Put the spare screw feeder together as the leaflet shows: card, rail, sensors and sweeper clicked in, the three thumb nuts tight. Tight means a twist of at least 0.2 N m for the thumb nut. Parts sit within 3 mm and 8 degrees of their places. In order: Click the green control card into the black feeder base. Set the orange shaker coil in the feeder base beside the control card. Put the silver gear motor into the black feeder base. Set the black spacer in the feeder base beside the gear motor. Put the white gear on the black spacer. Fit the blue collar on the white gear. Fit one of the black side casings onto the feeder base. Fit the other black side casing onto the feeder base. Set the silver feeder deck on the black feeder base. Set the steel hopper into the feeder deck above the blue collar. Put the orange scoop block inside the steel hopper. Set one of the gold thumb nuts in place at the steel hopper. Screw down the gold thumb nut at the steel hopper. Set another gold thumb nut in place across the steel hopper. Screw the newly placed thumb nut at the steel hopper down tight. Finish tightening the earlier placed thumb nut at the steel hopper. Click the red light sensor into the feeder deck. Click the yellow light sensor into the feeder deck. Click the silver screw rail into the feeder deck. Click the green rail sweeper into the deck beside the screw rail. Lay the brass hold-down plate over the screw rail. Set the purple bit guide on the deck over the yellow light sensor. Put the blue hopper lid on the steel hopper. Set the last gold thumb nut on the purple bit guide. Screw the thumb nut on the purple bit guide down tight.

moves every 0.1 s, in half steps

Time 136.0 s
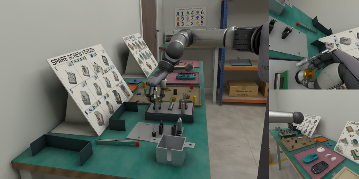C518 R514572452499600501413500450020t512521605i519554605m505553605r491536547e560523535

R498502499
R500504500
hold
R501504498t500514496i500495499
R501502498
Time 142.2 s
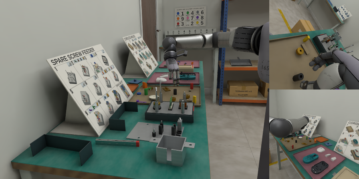C518 R542573510500600500500500400035t513515605i520563605m505563605r492534556e608531559

hold
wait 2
Rt500498500i499504501m500497498
Rt500490501i497512502m499486489
Rt500481500i495520500m500475473
Rt500478499i494520498m500479465
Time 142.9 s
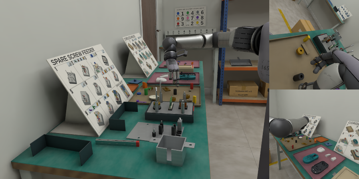C518 R542573510500600500499500400040t512510605i518571607m504553599r492534556e608531559

Rt500483498i495514497m501488472
Rm501497486
Rm500499494
Rm500500496
Rt500507501i500496501
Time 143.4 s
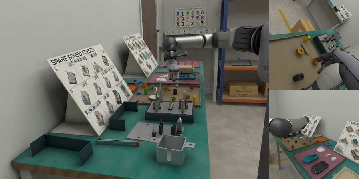C518 R542573510500600500499500400060t512490603i513589604m505536564r492534556e608531559

R499504497t500516501i500488501
R499510497i500489501
R499516497t500511500i500488500
R499522497t500511500i500488500
R501526498t500512500i500488500
